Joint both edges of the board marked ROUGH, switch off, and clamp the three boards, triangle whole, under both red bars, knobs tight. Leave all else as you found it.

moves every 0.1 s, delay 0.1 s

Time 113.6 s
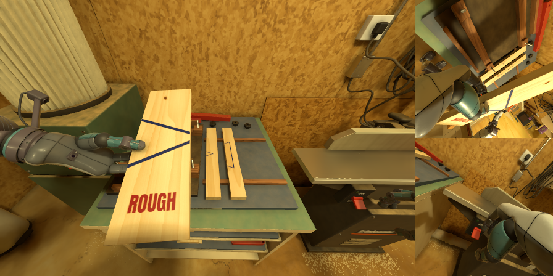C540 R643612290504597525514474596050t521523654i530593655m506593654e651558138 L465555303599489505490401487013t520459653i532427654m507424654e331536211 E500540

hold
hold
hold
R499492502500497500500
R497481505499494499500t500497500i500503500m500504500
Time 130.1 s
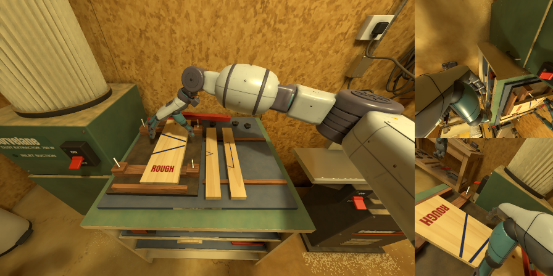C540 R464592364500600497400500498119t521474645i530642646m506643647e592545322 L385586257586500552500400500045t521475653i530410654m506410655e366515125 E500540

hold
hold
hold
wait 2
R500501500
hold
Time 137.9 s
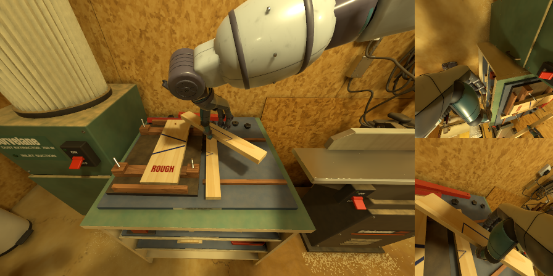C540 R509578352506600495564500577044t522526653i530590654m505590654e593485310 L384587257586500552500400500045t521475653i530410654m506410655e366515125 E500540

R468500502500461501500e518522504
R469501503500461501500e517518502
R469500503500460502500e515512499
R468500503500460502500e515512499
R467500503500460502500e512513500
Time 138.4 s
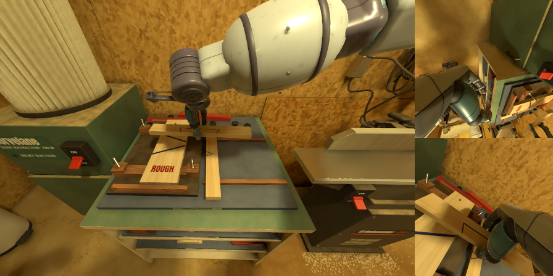C540 R493578354508600500500500600044t522526653i530590654m505590654e598492310 L385587257586500552500400500045t521475653i530410654m506410655e366515125 E500540

R462501504500460502500t501534490e504515504
R457500504500461502500e498515507
R452501504499461502500e490517511
R451500505499460502500e483518513
R451501505499461502500e481519514
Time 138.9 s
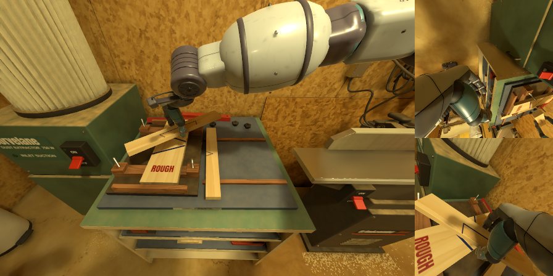C540 R472578355507600504436501577044t521526653i530590654m505590654e598498313 L385587257586500552500400500045t521475653i530410654m506410655e366515125 E500540

R452500505500462502500e475523516
R453501505499463502500e471529518
R455501505499463501500e468536519
R457505505499467501500e466539518
R460511504499472502500e464540516
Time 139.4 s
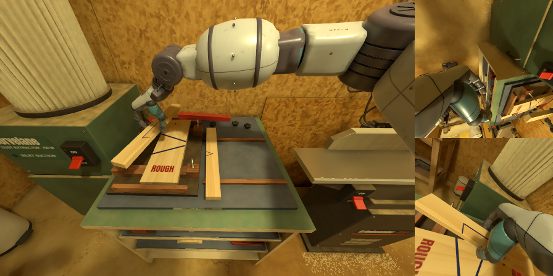C540 R449578357503600507402501522044t521526653i530590654m505590654e584509321 L385587257586500552500400500045t521475653i530410654m506410655e366515125 E500540

R467518504499482501500
R475523503500492501500
R483520501
R490516500
R495508500
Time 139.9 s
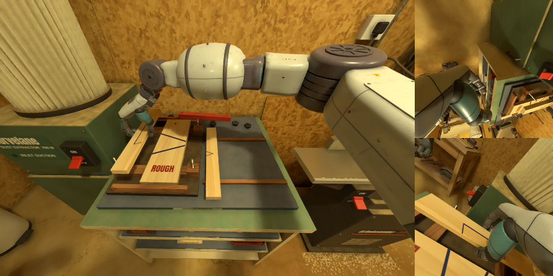C540 R435587358500600506400500501044t521526653i530590654m505590654e570523326 L385586257586500552500400500045t521475653i530410654m506410655e367515125 E500540

R498503500
hold
hold
hold
R500509500e499500500
R501518500500500499500
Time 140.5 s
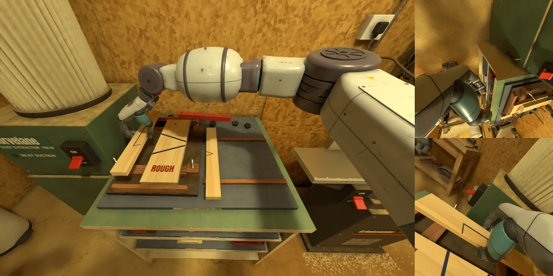C540 R434589359500600507400500501044t521526653i530590654m505590654e569525327 L385586257586500552500400500045t521475653i530410654m506410655e366515125 E500540

R501523500t503534490i499478494m501487496
R501521500499501499500
R500515500
R500511500
R500509500
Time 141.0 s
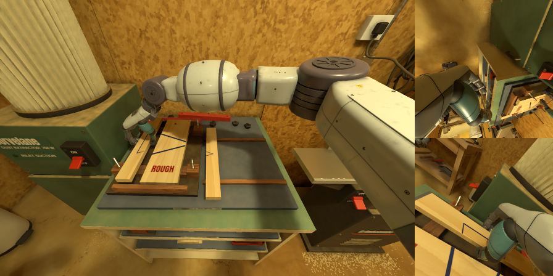C540 R434599359501600506400501502044t521526653i529590654m506590654e568529327 L385587257586500552500400500045t521475653i530410654m506410655e366515125 E500540

R501509500
R500506500
R500502500
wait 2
R500500500t502518497i500489498m500493499
Rt500501500i500499500m500499500
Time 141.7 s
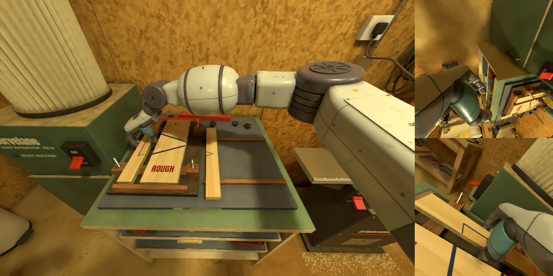C540 R434602359501600506400501502044t521526653i529590654m506590654e568531327 L385587257586500552500400500045t521475653i530410654m506410655e366515125 E500540

Rt500499500i500501500m500501500
hold
Rt500500499i500501500m500501500
Ri500501500m500501500
Rt500496500i500505500m500505500
Rt500492500i500509500m500508500
Rt500492500i500507500m500506500
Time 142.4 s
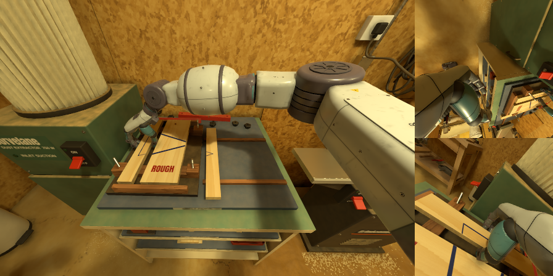C540 R434602359501600506400501502050t521523653i530593654m506593655e567531327 L385587257586500552500400500045t521475653i530410654m506410655e366515125 E500540

Rt500492500i500502500m500502500
hold
hold
R503491500e503491499
R506474500t500498501e507483498
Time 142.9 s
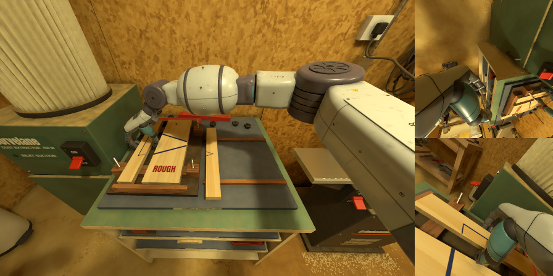C540 R434602359501600506400501502063t521516653i530599654m506599655e567531327 L385587257586500552500400500045t521475653i530410654m506410655e366515125 E500540

R520466500500499505500t500499501e527490496
R540475499499499512500t500501500e558513491
R558487500497499518500t500503500e583533483
R566494500497499521500t500503500e586544476
R565497500497499521500t500502500e582549469
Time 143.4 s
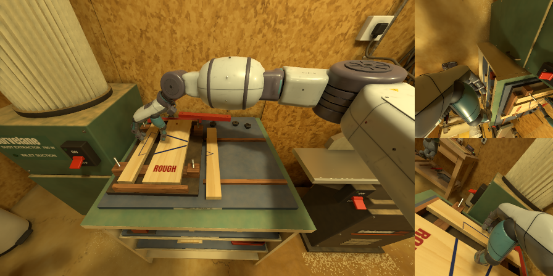C540 R447590359488599505401488501063t521516653i530599654m506599655e587532324 L385587257586500552500400500045t521475653i530410654m506410655e367515125 E500540

R561498499497499519500e572552465
R550504499497500516500e555548467
R535513500498500511500e534539475
R517520500498499506500e515528486
R503523500
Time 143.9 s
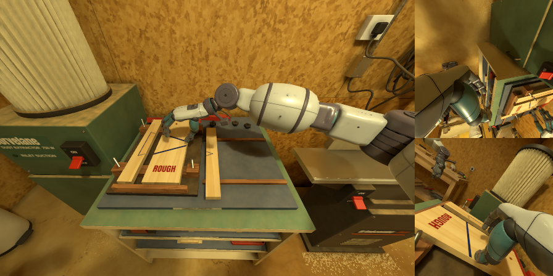C540 R473590358460591502409460501061t521517653i530599654m506599655e619554309 L384586257586500552500400500045t521475653i530410654m506410655e366515125 E500540

R495518500
R489510500
R486502500
R485501500t500502500
R485500500
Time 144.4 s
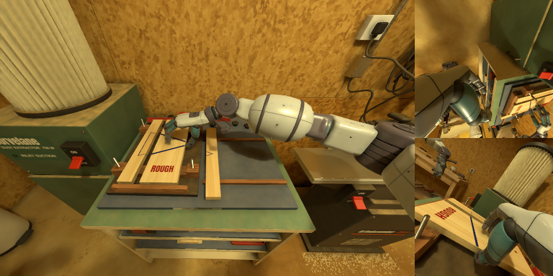C540 R471597358458591500409458501062t521516653i530599654m506599655e617560309 L384586257586500552500400500045t521475653i530410654m506410655e366515125 E500540

R485500501e490496507
R487500500
R492500501t500502500
Rt500503500
R499500500
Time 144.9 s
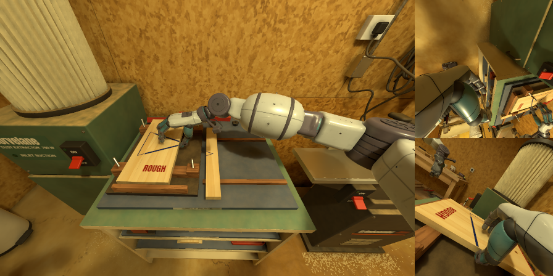C540 R465597358458591500409458501062t521517653i530599654m506599655e612558312 L385586257586500552500400500045t521475653i530410654m506410655e366515125 E500540

R501498499
R505495499t500503499
R508487500
R510476500
R508474500t500499500e508484498
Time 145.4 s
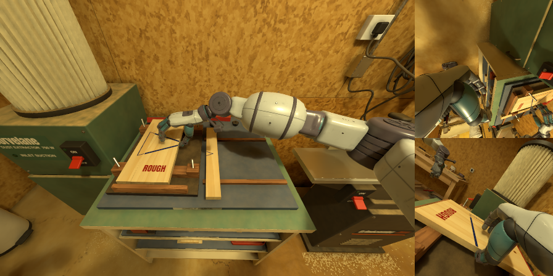C540 R466594358458591500409458501059t521520653i530599654m506599655e615556311 L385586257586500552500400500045t521475653i530410654m506410655e366515125 E500540

R505484500t500498501e504489499
hold
hold
R499501500
hold
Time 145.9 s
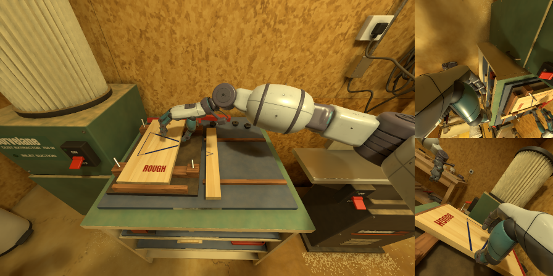C540 R468589359458591500409458501061t521518653i530599654m506599655e616554311 L385587257586500552500400500045t521475653i530410654m506410655e366515125 E500540

hold
R507497498500500494500t500499500
R515494496500500486500
R526489494500500476500
R535490491499500469500e496434504
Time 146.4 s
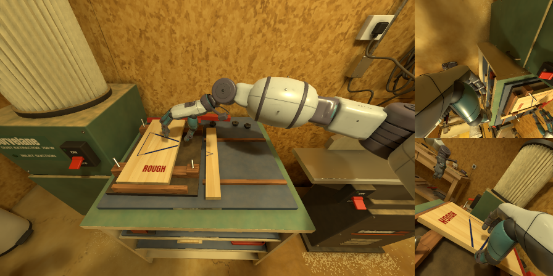C540 R472588357469595500405469501061t521517654i530599654m506599655e616548311 L385587257586500552500400500045t521475653i530410654m506410655e366515125 E500540

R544495490500500474500e506448496
R550503490500500483500e519472487
R553513490499499492500e531497480
R551515491e534507477
R540516491499499499500e528510480
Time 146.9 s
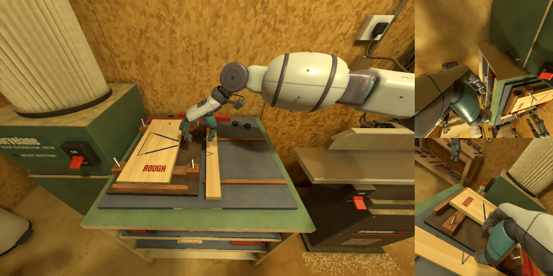C540 R497589353500600500400500500061t521517654i530599654m506599655e622530308 L384586257586500552500400500045t521475653i530410654m506410655e366515125 E500540

R527511493e521506484
R513505497500499499500
hold
hold
hold
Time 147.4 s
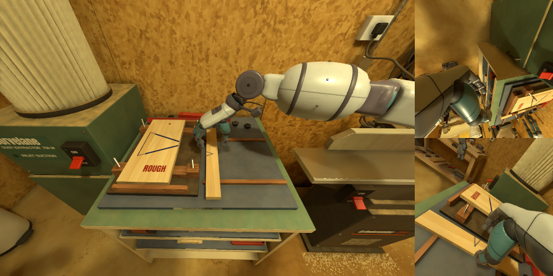C540 R507593351500600500400500499061t521517654i530599654m506599655e632533301 L385587257586500552500400500045t521475653i530410654m506410655e366515125 E500540

hold
R500510499
R500519498
R500526498
R500525499
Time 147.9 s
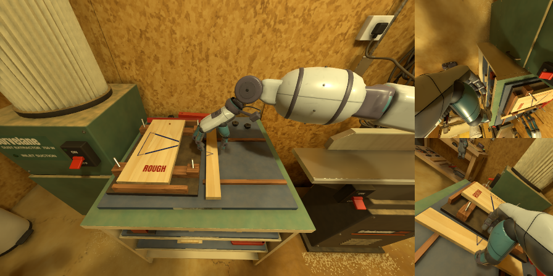C540 R507597350500600500400500499061t521517654i530599654m506599655e632535302 L385587257586500552500400500045t521475653i530410654m506410655e366515125 E500540

R500524499e502509499
R500523499e502507499
R500514500
hold
Rm500501500
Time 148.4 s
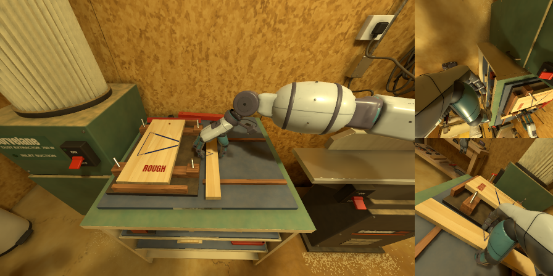C540 R507607350500600500400500499061t521517654i530599654m506598654e631539302 L385586257586500552500400500045t521475653i530410654m506410655e366515125 E500540

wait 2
Rt500504500i500497500m500497500
Rt500505500i500495500m500495500
hold
Rt500505499i500495500m500495500
Rt500504499i500496500m500495500
Rt500504500i500496500
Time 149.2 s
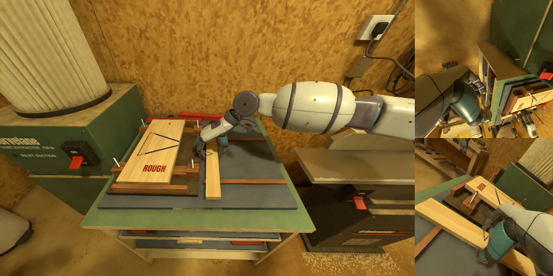C540 R507607350500600500400500499050t521523653i529593654m506592654e631539302 L385586257586500552500400500045t521475653i530410654m506410655e366515125 E500540

Rt500498500i500496500m500501500
Rt500506500m500498500
Rt501520496i500489498m500494498
Rt503533492i500482496m500489497
Rt503534490i500479494m500489496
Rt503535490i500477494m500486496
hold
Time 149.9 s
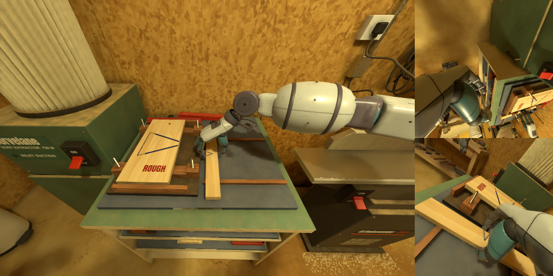C540 R507607350500600500400500499044t521526653i530590654m506590654e631539302 L385586257586500552500400500045t521475653i530410654m506410655e366515125 E500540

hold
hold
R500495500
R500488500
R500476500
R499467500e501484499
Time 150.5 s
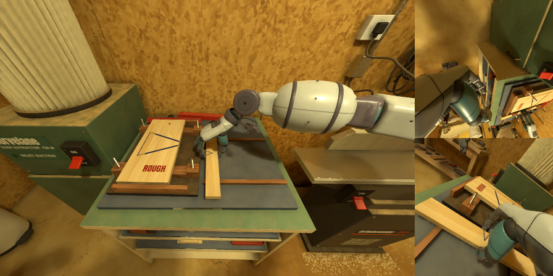C540 R507605350500600500400500499044t521526653i530590654m505590654e632538301 L385586257586500552500400500045t521475653i530410654m506410655e366515125 E500540

R497457500e498479501
R494453501500501500500e496477502
R485452504500501501500e489478507
R475455508500501503500e482481512
R461470512500501507500e475494518 L500501500
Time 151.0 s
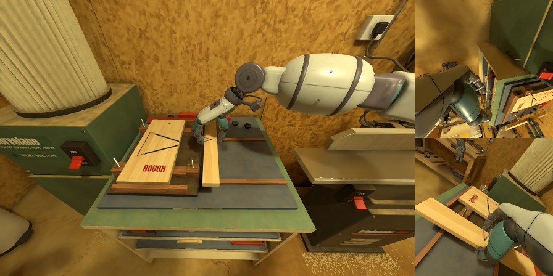C540 R504585351500600501400500500044t521526653i530590654m505590654e630529302 L384586257586500552500400500045t521475653i530410654m506410655e366515125 E500540

R453486515500501510500e473508520
R452503515500500511500e473518520
R458510514500500510500e477518516
R471520509e482518512
R483524505501500503500e489515507
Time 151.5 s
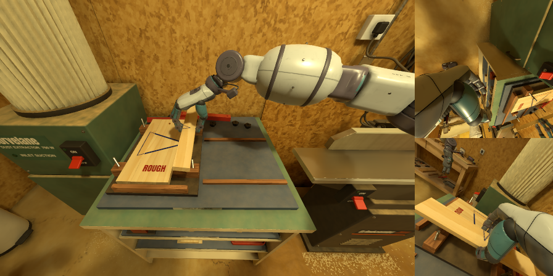C540 R482579357486599500401486501044t521526653i530589654m505590654e617531311 L385586257586500552500400500045t521475653i530410654m506410655e366515125 E500540

R493523502e496513503
R497514501e500508500
R500508500e500504500
hold
hold
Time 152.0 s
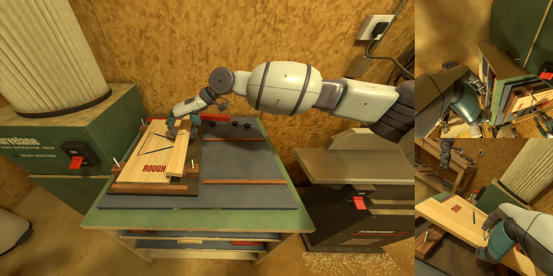C540 R477587358483599501401483500044t521526653i530589654m505590654e614537313 L385587257586500552500400500045t521475653i530410654m506410655e366515125 E500540

hold
R500499500
R500504500500500502500
R502513500500500505500
R503520500500500506500
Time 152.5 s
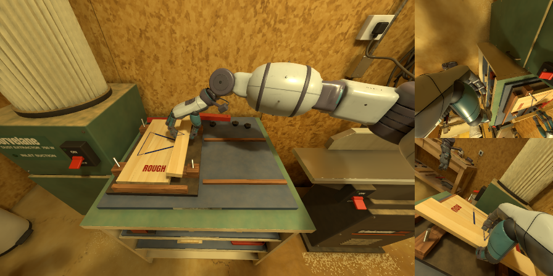C540 R477588358482598501402482500044t521526653i530589654m505590654e615537313 L385586257586500552500400500045t521475653i530410654m506410655e366515125 E500540

R502518500500500504500
R501512501
R501508500500500501500
R502505500500500500500e500498500
R502503500500500498500e499493501
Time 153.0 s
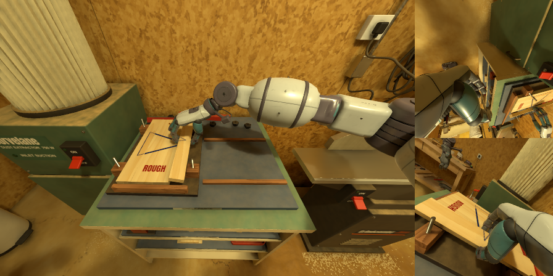C540 R478596358477597500403477500044t521526653i530589654m505590654e617545311 L385586257586500552500400500045t521475653i530410654m506410655e367515125 E500540

R500502500500501495500
R498504499500500493500
R498503500500500494500
R499501500500500496500
hold
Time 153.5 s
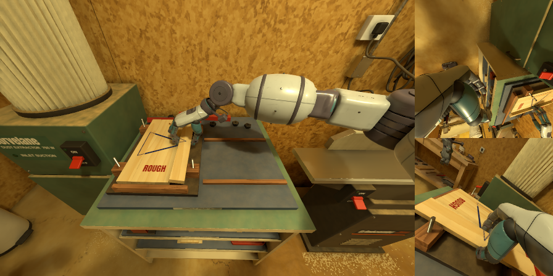C540 R478597358484599501401484501044t521526653i530590654m505590654e615541313 L385587257586500552500400500045t521475653i530410654m506410655e366515125 E500540

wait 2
R501502500t501518497i500488498m501493499
Rt500501500i500499500m500499500
Rt500499500i500501500m500501500
hold
Rt500500499i500501500m500501500
R500502500t500499500m500501500
Rt500495500i500504500m500505500
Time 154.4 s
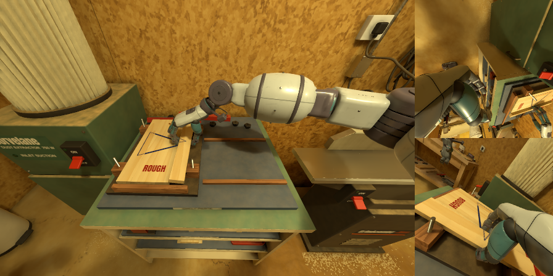C540 R478597358485599501401485501048t521524653i530592655m506592654e614540313 L385587257586500552500400500045t521475653i530410654m506410655e366515125 E500540

Rt500493500i500507500m500507500
Rt500495500i500508500m500508500
Rt500498500i500507500m500506500
Rt500501500
Ri500501500
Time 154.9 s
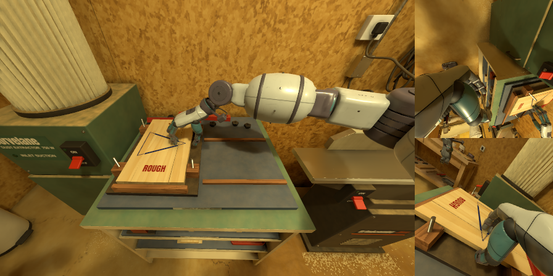C540 R478597358485599501401485501062t521517653i530600655m506600654e614540313 L385587257586500552500400500045t521475653i530410654m506410655e366515125 E500540

R500494500i500497500
R500483500i500496500m500500501
R500472500m500498500
R500469500m500496500e500483500
R500474500
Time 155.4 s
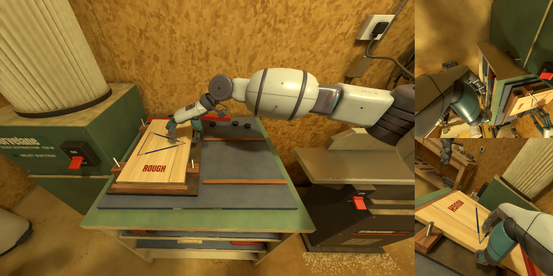C540 R478592358485599501401485501060t521519653i530598655m506601655e614538313 L385586257586500552500400500045t521475653i530410654m506410655e366515125 E500540

hold
R500497500
hold
hold
R503498508500507501500t500501500i500498500m500498500
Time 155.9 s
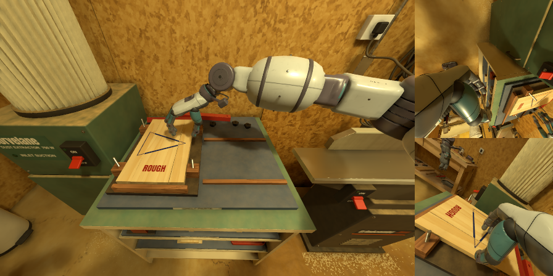C540 R478585358485599501401485501059t521519653i530597655m506598654e614534313 L385586257586500552500400500045t521475653i530410654m506410655e366515125 E500540

R506496519501515501500t500504500i500495500m500495500
R511494532502525502500e509477493
R513493541502531502500t500499500i500499500m501500500e507468493
R515491546503535503500t500506500i500496500m500498500e505467493
R515492546503536502500t500500501i500499500m500499500e502486497
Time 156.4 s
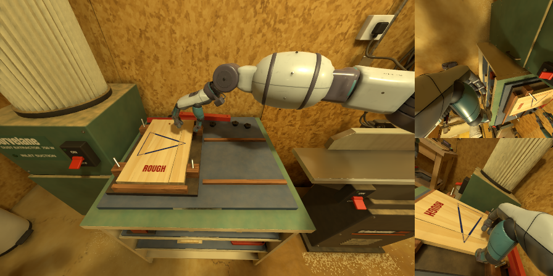C540 R482583370485599506406483530051t521522653i530593655m506593654e617527311 L385587257586500552500400500045t521475653i530410654m506410655e366515125 E500540

R515494546504537502500t500502500m500499500e498498501
R515498547504538502500m500499500
R515500549504537502500
R515503550504535502500
R515511551504534502500e476511514
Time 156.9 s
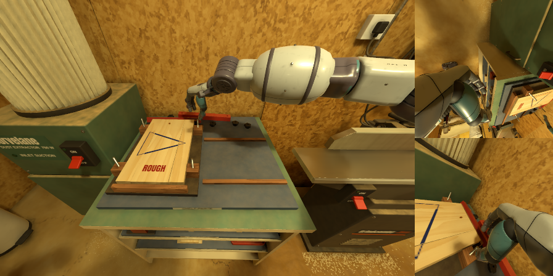C540 R490580396489598519447478582048t521523653i530592655m506592654e612525313 L385586257586500552500400500045t521475653i530410654m506410655e366515125 E500540

R516517552504533501500e470511516
R515520551503532501500e466515517
R514522549503531501500e463517517
R512520541503526501500e465514515
R509515530503519500500
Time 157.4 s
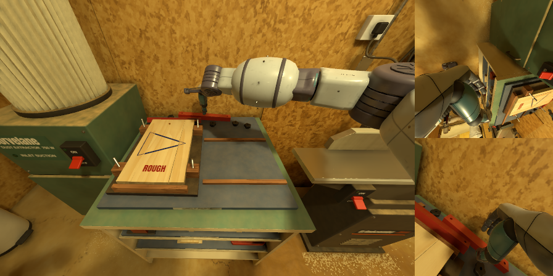C540 R497588419497597525492475597048t521523653i530592655m506592654e600531320 L385587257586500552500400500045t521475653i530410654m506410655e366515125 E500540

R505508516502511499500
R502503506
hold
hold
hold
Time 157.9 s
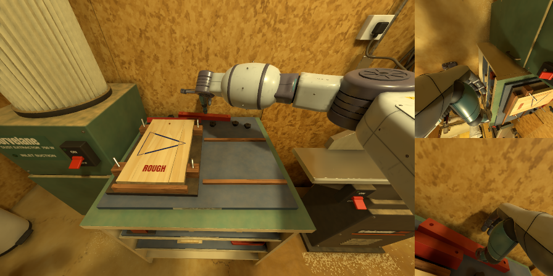C540 R500592427502596527510473596048t521523653i530592655m506592654e592533323 L385586257586500552500400500045t521475653i530410654m506410655e366515125 E500540

hold
R500513502501496502500
R501525504502492505500
R503531504502493504500e512520496
R502525502e505513498
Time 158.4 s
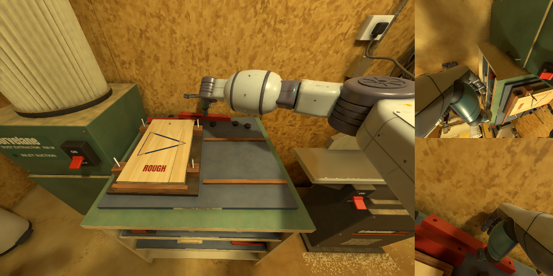C540 R500600428496596529504472596048t521523653i530592655m506592654e595539321 L385586257586500552500400500045t521475653i530410654m506410655e366515125 E500540

R499521500e499510500
R499520500e499511500
R500514500
hold
hold
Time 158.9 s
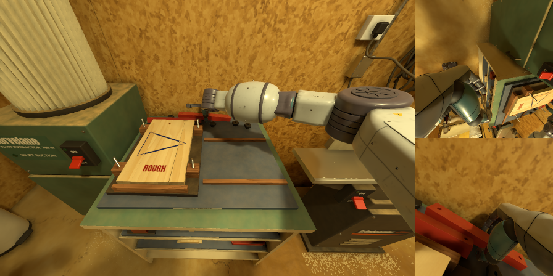C540 R500608428496596529503471596048t521523653i530592655m506592654e595543321 L385586257586500552500400500045t521475653i530410654m506410655e366515125 E500540

R500499500
hold
Rt500503500i500497500m500497500
Rt500505500i500495500m500495500
Ri500495500
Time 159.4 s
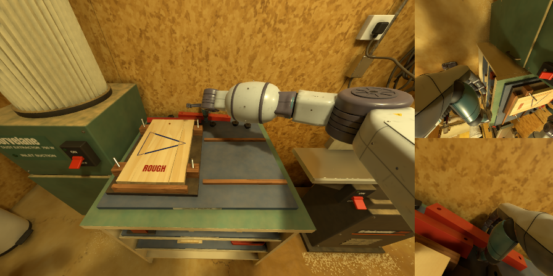C540 R500607428496596529503471596044t521525653i530590655m506589654e595543321 L385586257586500552500400500045t521475653i530410654m506410655e366515125 E500540

Rt500504500i500495500m500495500
Rt500504500i500495500m500495500
Ri500495500m500495500
Rt500504500i500498500m500501500
Rt500505499i500496499m500498499
Rt501518496i500488497m500494498
